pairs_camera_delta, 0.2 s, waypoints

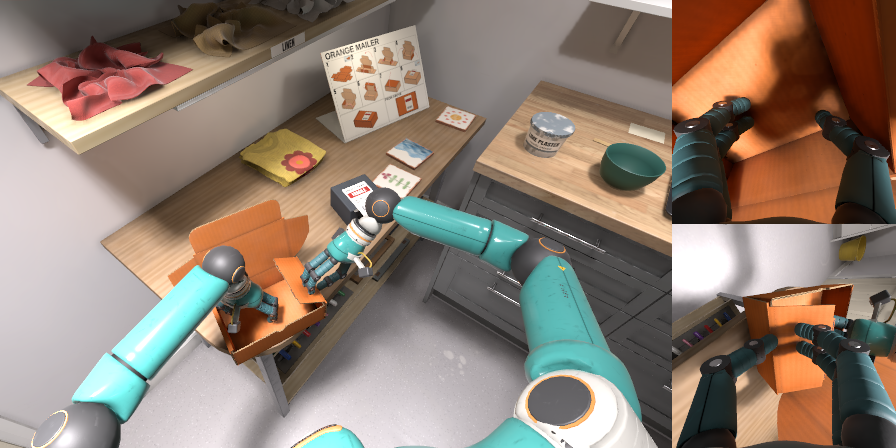R -42 136 796, -58 74 34, -63 -14 -76, 19, tips 0 -15 143, 12 20 146, -12 21 146. L -194 204 826, 1 55 83, -100 -4 4, 70, tips 0 44 146, 12 -44 147, -12 -42 147. Base. Camera 1582, 2 -65 -76

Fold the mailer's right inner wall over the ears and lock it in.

R: position x=+2 y=+12 z=+15 rotation rx=-1.4 ry=-1.6 rz=+1.3 grip=+31 thumb thumb_x=+0 thumb_y=-27 thumb_z=+5 index index_x=+0 index_y=+4 index_z=+1 middle middle_x=+0 middle_y=+2 middle_z=+1 | L: position x=+2 y=+9 z=+9 rotation rx=-0.2 ry=-0.5 rz=+0.2 grip=+9 thumb thumb_x=+0 thumb_y=+1 thumb_z=+0 index index_x=+0 index_y=-15 index_z=+1 middle middle_x=+0 middle_y=+0 middle_z=+0 | base forward=+0 left=+0 turn_left=+0.0
